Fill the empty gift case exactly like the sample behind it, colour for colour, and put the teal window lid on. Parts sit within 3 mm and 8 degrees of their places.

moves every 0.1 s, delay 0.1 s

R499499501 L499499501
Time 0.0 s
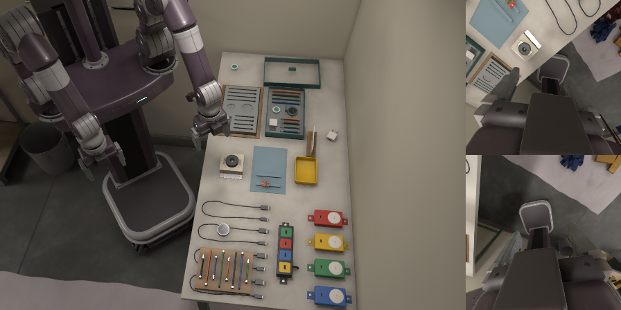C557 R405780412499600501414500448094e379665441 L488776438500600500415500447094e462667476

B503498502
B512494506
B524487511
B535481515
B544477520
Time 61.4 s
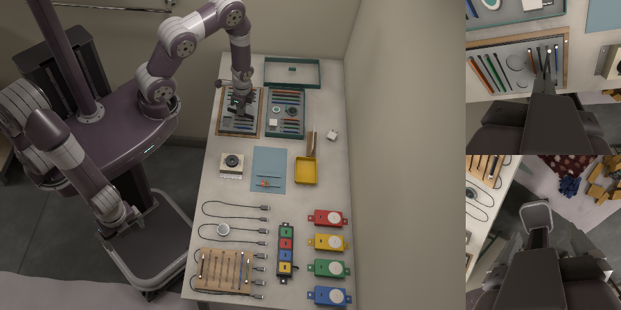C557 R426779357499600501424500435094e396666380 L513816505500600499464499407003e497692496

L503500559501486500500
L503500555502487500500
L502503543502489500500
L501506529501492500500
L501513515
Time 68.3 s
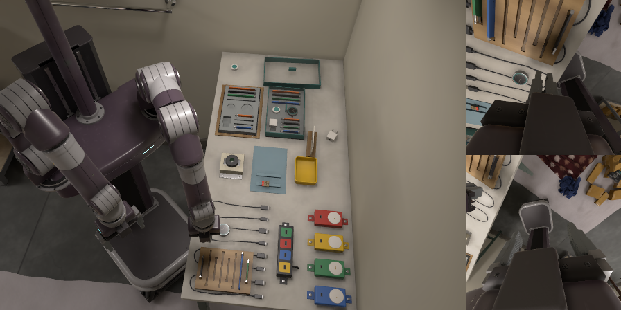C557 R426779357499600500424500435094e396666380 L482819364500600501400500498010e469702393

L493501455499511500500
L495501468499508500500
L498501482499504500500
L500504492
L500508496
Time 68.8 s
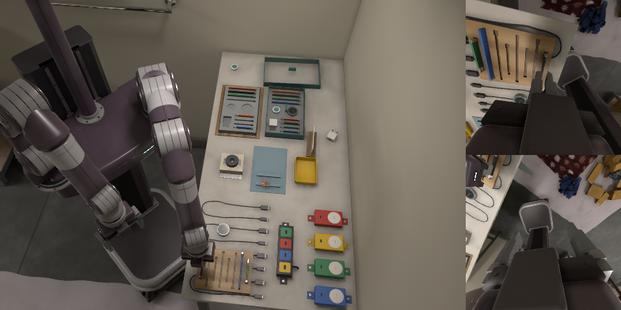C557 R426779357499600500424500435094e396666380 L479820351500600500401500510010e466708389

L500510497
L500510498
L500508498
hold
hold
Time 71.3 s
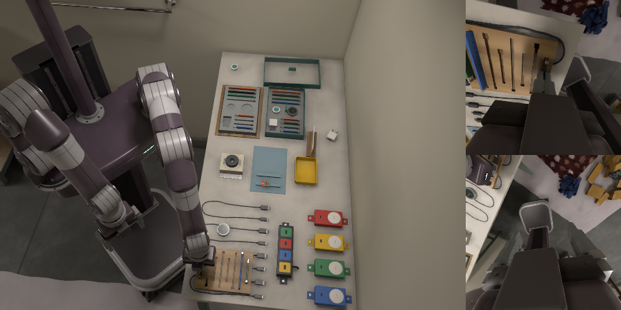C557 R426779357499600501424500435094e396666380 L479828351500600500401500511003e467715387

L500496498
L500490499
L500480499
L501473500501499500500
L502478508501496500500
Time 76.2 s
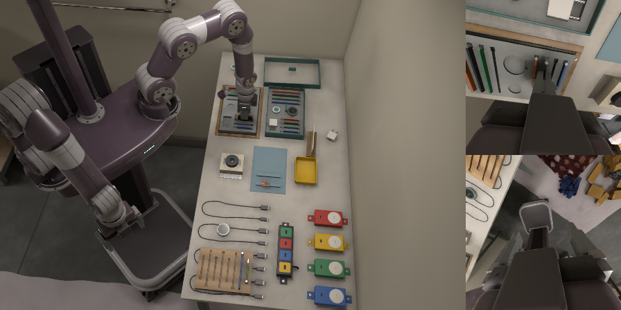C557 R426779357499600501424500435094e396666380 L516825500500600500489500401003e501699490

L499504498
L500505498
L500505498
L500504499
L500504499
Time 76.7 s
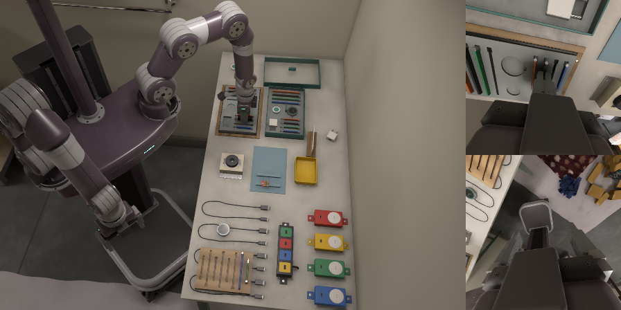C557 R426779357499600501424500435094e396666380 L516827500500600500489500401003e502702490

L500505498
L499505498
hold
L500501499
hold
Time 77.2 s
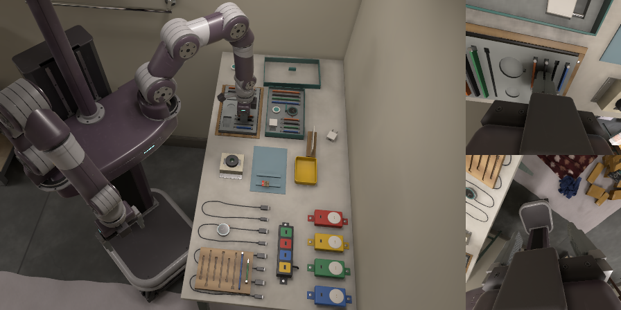C557 R426779357499600501424500435094e396666380 L516828500500600500489500401003e503703490

hold
L500500498
hold
hold
L500500499
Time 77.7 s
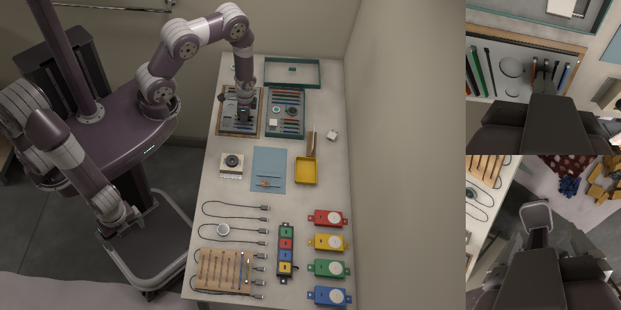C557 R426779357499600501424500435094e396666380 L516828500500600500489500401003e503703490

L500500499500500500510
L500500499500500500507
hold
hold
L500498498
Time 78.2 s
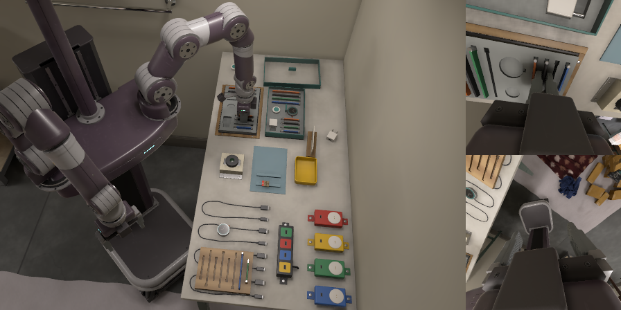C557 R426779357499600501424500435094e396666380 L516829500500600499489499401010e502703491

L500494498
L501487499
L500480499
L500479498
L500487498
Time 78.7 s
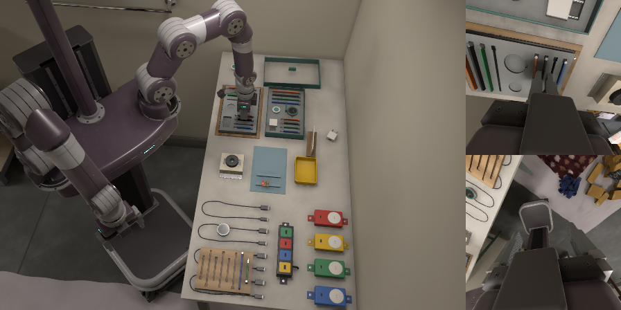C557 R426779357499600501424500435094e396666380 L516821500500600499489499401010e500696489

L500495494501498501500
L500499486501495501500
L500500474500492500500
L499500458500487500500
L498500446500484500500
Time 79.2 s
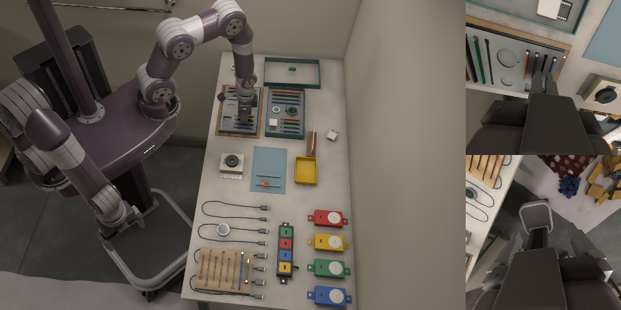C557 R426779357499600500424500435094e396666380 L515820489500600500502500400010e501694481

L498500438500483500500e508499459
Re498498505 L499500436500482500500e501501454
Re499497504 L499500436500481500500e494502452
L500499436501481501500e493501452
L500499435501482501500e493501452
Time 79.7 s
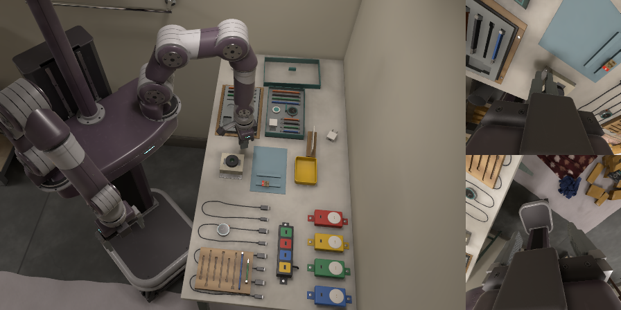C557 R426779357499600500424500435094e396665380 L514820456500600500534500406010e503694455

L501499435500480500500e492502453
L498501434500479500500e494504455
L499501434500479500500e490505457
L499500434499479500500e489505461
L497501434499481500500e490506463
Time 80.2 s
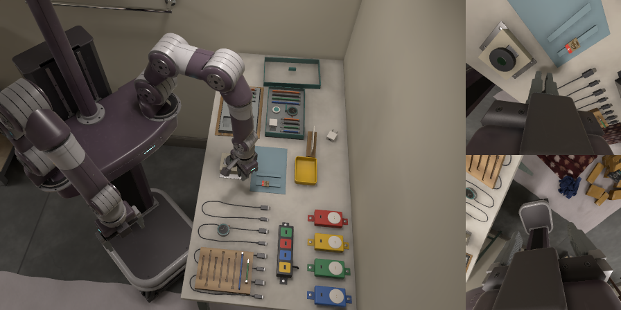C557 R426779357499600500424500435094e396665380 L513820422500600501564501423010e497696429

L498501434499482500500
L498501434499482500500
L499501434499481500500
L499501434498481500500
L499501434498482500500
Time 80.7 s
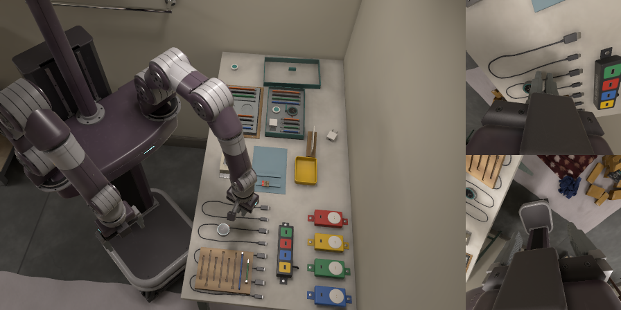C557 R426779357499600500424500435094e396665380 L512820388501600501587500450010e489702410

L499501435499482501500
L498501434499482501500
L498501436499482500500
L499501443499483500500
L500503454499486500500
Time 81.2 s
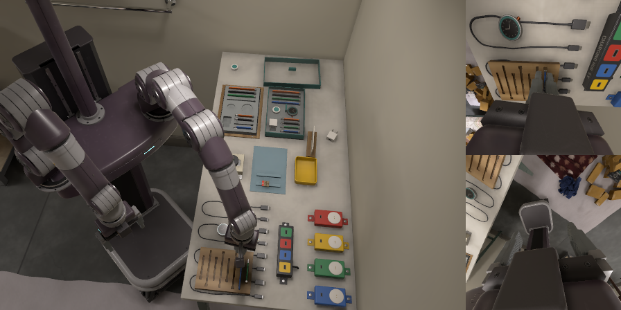C557 R426779357499600500424500435094e396665380 L511819358500600501597500478010e485712398

L500507469499491500500
L500509482499495500500
L501510492
L501509497
hold
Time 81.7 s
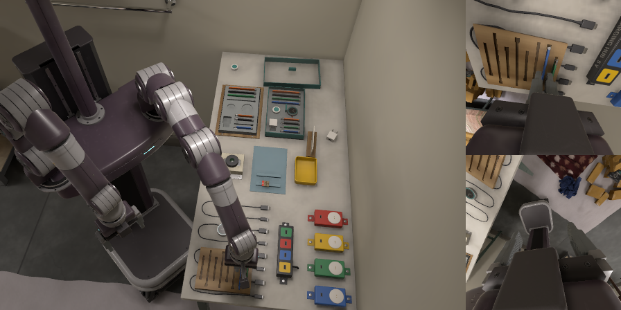C557 R426779357499600500424500435094e396665380 L511823347500600500599500490010e483724392

hold
L500502498
hold
hold
L500503498
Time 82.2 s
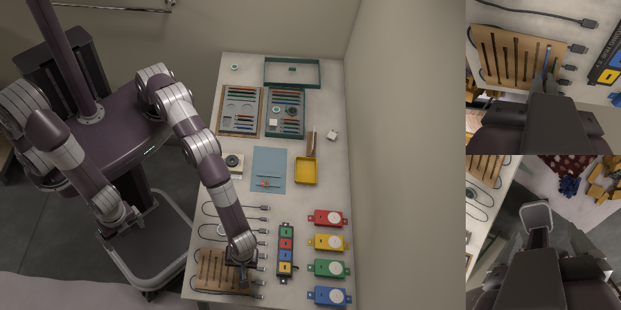C557 R426779357499600501424500435094e396665380 L511823347500600500599500490010e483724392

L500506498
L501511498
L501512498
L501509498
L500505498
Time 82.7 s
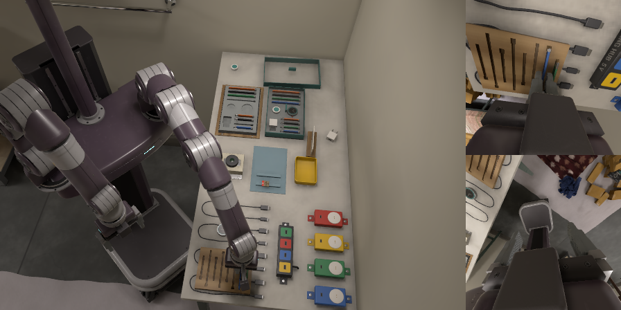C557 R426779357499600501424500435094e396665380 L511827347500600500599500490010e484727392

L500503498
L500502498500501500490
hold
hold
hold
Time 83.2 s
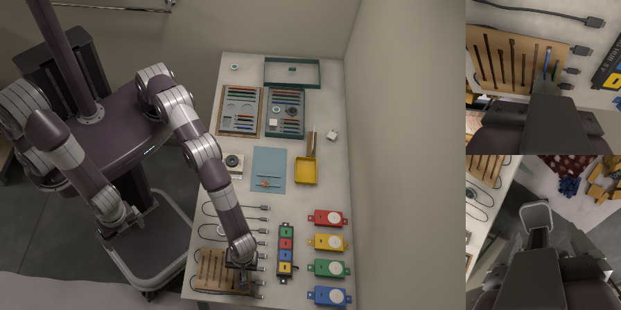C557 R426779357499600501424500435094e396665380 L511828347500600500599500489003e484728392

L500499498
L500495498
L500488499
L501478499
L501474502500501500500
L500480511501503500500
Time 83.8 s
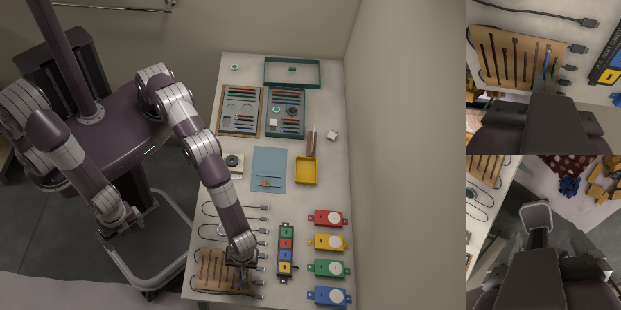C557 R426779357499600501424500435094e396665380 L511821347500600499599500489003e483720393

L500489523501506500500
L500496537501510500500
L500500548501513500500
L501501556501515500500
L500501560501516500500
